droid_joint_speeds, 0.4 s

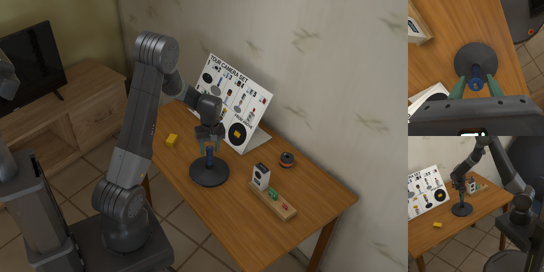R joints -34 42 96 0 42 139, 476 199 127, 0 0 -100, -96 26 0, 49. Torso joints 440. Base. Camera -45 -709 1165, 35 65 -68, 88 -48 0

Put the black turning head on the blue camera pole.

[0.01, -0.17, -0.05, 0.00, 0.22, -0.05, 0.55, 0.000, 0.000, 0.000, 0.000]
